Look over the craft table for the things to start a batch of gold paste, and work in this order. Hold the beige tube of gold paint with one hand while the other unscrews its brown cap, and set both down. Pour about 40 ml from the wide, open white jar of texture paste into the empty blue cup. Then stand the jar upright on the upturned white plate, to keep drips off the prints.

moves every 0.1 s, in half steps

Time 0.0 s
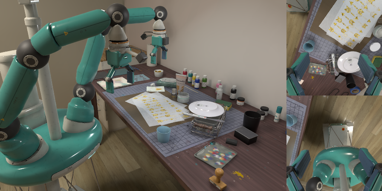C524 R480574431500600500443500418096e414542424 L519580537500600500557500582096e449535537

R500498500 L500498500
L501500506500496498500
L506506513501490496500
L512514526501482492500
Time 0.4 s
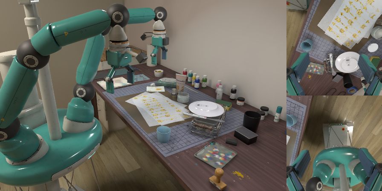C524 R480574430500600500443500418096e414542424 L520581539502600500553499585096e448535537

L519522535502472488500
L522526542502466484500
L522526544505466483500
L522526544505466483500
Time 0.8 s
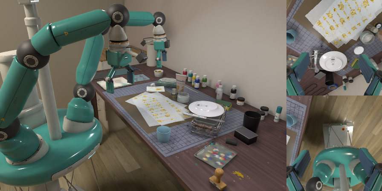C524 R480574431500600500443500418096e414542424 L525587547513599504531492595096e447534538

L522524542502464484500
L522524542502464484500
L522524542504464484500
L522524542505464483500
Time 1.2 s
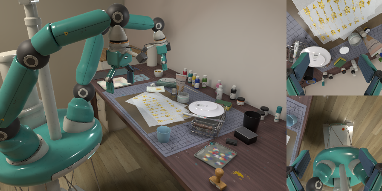C524 R480574430500600500443500418096e414542424 L530593556522597511503488599096e446535538

L520524541505466483500
L520524541503466482500
L520524539502464484500
L520524539504464484500
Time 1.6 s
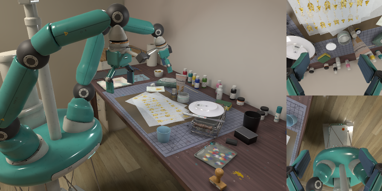C524 R480574431500600500443500418096e414542424 L535599565529594520476487596096e447535539

L522524542504466484500
L520524541502466484500
L520524541503464482500
L520524541505464483500
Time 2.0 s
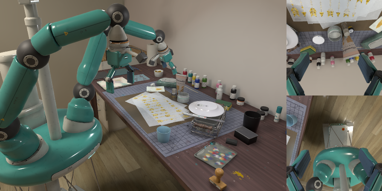C524 R480574431500600500443500418096e414542424 L539605574534589530451490586096e451536540

L520524541504464484500
L522524544504464484500
L521526546504464484500
L523530548502466484500
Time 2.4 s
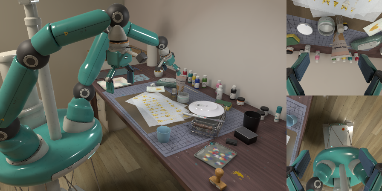C524 R480574430500600500443500418096e414542424 L544611583534585541429494570096e457539542

L527534551503466482500
L528544553502472486500
L531558551503482492500
L526554542503492496500
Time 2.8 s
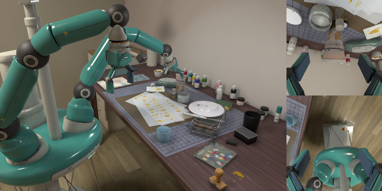C524 R480574430500600500443500418096e414542424 L550622594533581548418499557096e466546545

L518538529
L508516515
L501504504
hold
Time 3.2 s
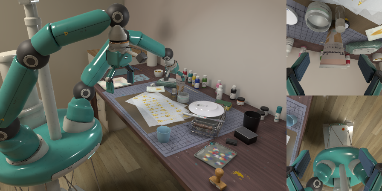C524 R480574431500600500443500418096e414542424 L552625597533581549418500557096e470550547

hold
hold
hold
hold
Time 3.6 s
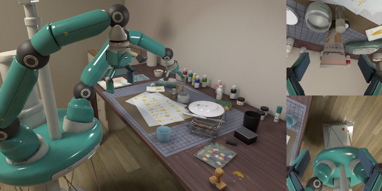C524 R480574431500600500443500418096e414542424 L552625596533581549418500557096e470550547

L498494500
hold
hold
L500498502
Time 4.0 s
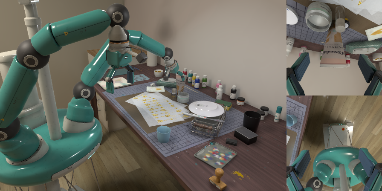C524 R480574430500600500443500418096e414542424 L552625596533581549418500557096e470550547

hold
L500500502
L505506507
L512516516
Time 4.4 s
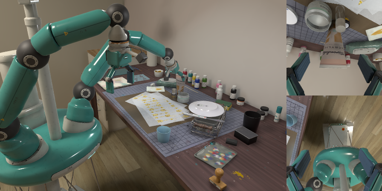C524 R480574430500600500443500418096e414542424 L553626597533581549418500557096e470550547

L520530529
L525540538500500500497
L526544540
L525544536500500498489
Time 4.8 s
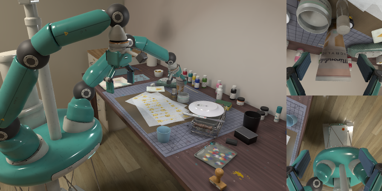C524 R480574431500600500443500418096e414542424 L558635605533581548417500557092e477558551

L521544532
L518540529500500500492
L513532522
L510522516
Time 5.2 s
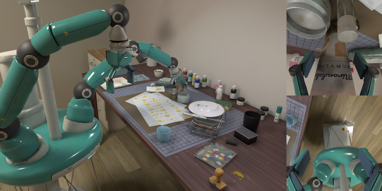C524 R480574431500600500443500418096e414542424 L562643610533581548417500556080e482567554

L505510507
hold
hold
L500496500500500498473
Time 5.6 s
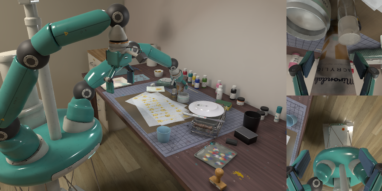C524 R480574430500600500443500418096e414542424 L562644611533581548417500557080e483568555

hold
L498496502500500500500
hold
hold
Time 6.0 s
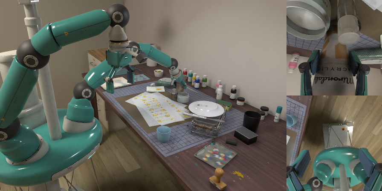C524 R480574430500600500443500418096e414542424 L562644611533581548418500557060e483568555

L500498500
hold
hold
L500498500500500500490
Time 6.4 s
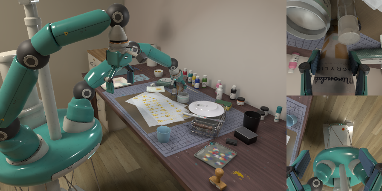C524 R480574431500600500443500418096e414542424 L562644611533581548417500556060e483568555

hold
hold
hold
hold
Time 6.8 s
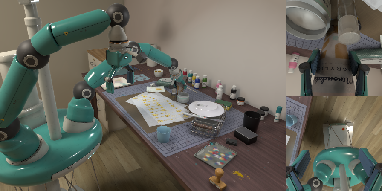C524 R480574430500600500443500418096e414542424 L562644611533581549417500556060e483568555

R500500502502508500500 L500490500
R501502504504516499500 L500476500
R503504507504526499500 L500454500
R503504507506532499500 L498436500
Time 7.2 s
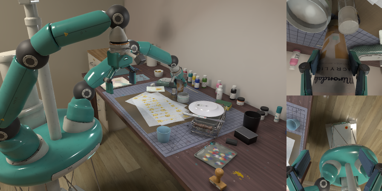C524 R481575432500600503432502427096e414542424 L562638611533581548417500556059e482566554

R507508509509534497500 L500426502
R511512510512536498496 L500422500
R510514514514536498500 L498418498
R512516516516536498494 L495420491498500502500
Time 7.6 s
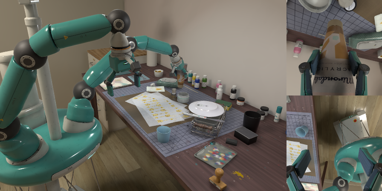C524 R483578434504599511416509447092e413542422 L562622610533581548418500557059e479562552

R512514516516536498500 L486434470489498506500
R512514514516536500500 L480454446480498511500
R512516514516534500500 L476478432474498512500
R512516514518534501497 L473496427472496514500
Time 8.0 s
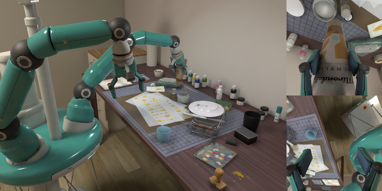C524 R486582437507597522405513472089e412541420 L558614599526590536417502555059e477557550

R510514516518534503500 L471506427469496516500
R510514514517534505500 L473508427469496516500
R512516514519534505500 L472508429469498516500
R512516514519534505497 L472508429469498516500
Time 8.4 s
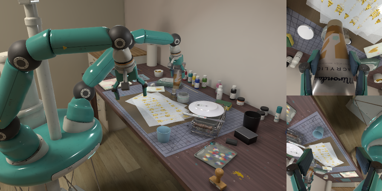C524 R488586440511594532401512499086e411541418 L552616584515597516415505553059e476556548

R512514514519534505500 L474506431469496516500
R512514514519532507500 L474506431471496516500
R512514514519532509500 L474506433471498516500
R512514514521532509496 L474506433469498516500
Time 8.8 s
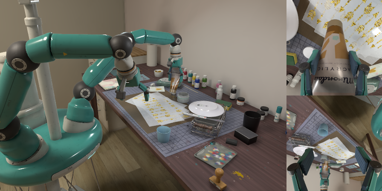C524 R491589443515589542403504524083e411542416 L547617569504600496414506550059e477556547

R510514514521532509500 L474506433469496516500
R510514514521530511500 L475506436469496516500
R510514516521530511500 L475504436469496516500
R512514516523530512500 L475504436469496516500
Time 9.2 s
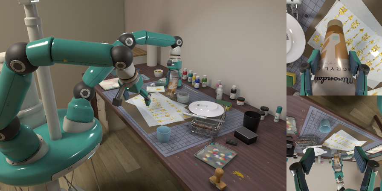C524 R494593446518584552411491545080e411542414 L542619555493596474411507546059e478556547

R510514514522530513497 L475504436472498514500
R510514514522528515496 L475502436472498514500
R512514514522528515500 L475502436469496516500
R512516514522528515500 L475504436469496516500
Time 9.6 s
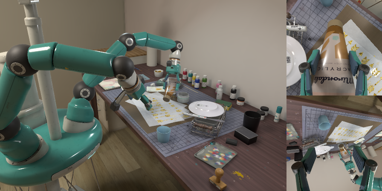C524 R496596449521577561425473560076e412544412 L537620541484587454410506542059e478556546

R510514514522528515500 L475502436470498514500
R510514514524526518497 L475502436472498514500
R510514514524524518500 L475502436471498516500
R512516514524524518500 L476502434469496516500
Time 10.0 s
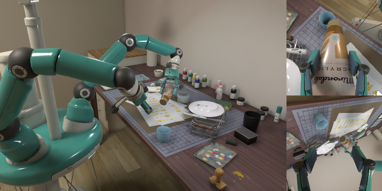C524 R499600452524568569442453567073e414545411 L532621527476573436408505540059e479557546

R512514514523524520500 L474502433469496516500
R510514514523524520496 L474502433470496514500
R510514514523522520500 L474502433472498514500
R512514514525522522500 L474502431472498514500
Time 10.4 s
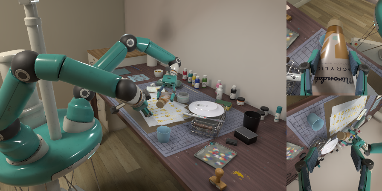C524 R501604455527560576462434565069e416547409 L526623513471555422407503537059e480557545

R512514514525522522500 L474502429469498516500
R512514514525520522497 L474502429469496516500
R510514516525518522500 L474500433474496514500
R510516516525518524500 L476500442478498511500
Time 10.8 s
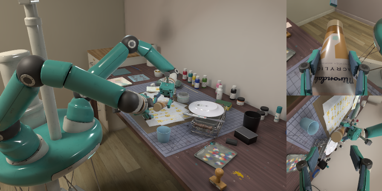C524 R504607458529550582483418555066e420551408 L521623498468535412406501534059e482559544

R510514514525518524500 L482500457483500507500
R512514514525516524497 L488500472489498504500
R512514514525516524500 L494498487493498503500
R508512511522514526500
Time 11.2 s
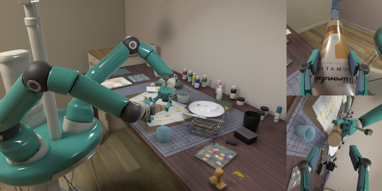C524 R507611461531540586506409540063e424555408 L519624492468527409406500533059e483560543

R507508509520514527500
R505506507518512527500
R503504507515510522500
R503502505512508516500
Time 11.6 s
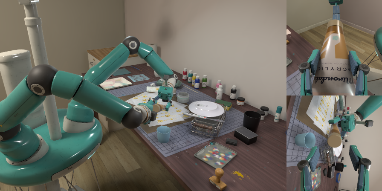C524 R508612462531535588525407527063e426557407 L519624492468527409406500533059e483560543

R502500502505504509500
hold
R498496502500500500500
hold
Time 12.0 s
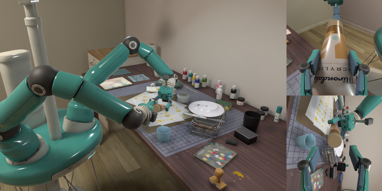C524 R508613462532534589528407526063e427558408 L519624492468527409406500533059e483560543

hold
hold
hold
hold
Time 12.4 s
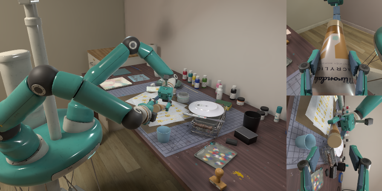C524 R508613462532534589528407526063e427558408 L519624492468527409406500533059e483560543

R498496500
hold
hold
hold
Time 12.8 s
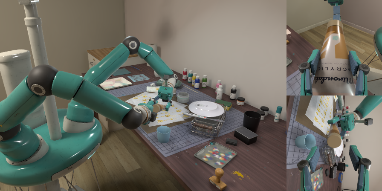C524 R508612462532534589528407526063e427557407 L519624492468527409406500533059e483560543

R504502513503502507500
R508506526504504511494
R512510538504504513500
R513512545504504511488
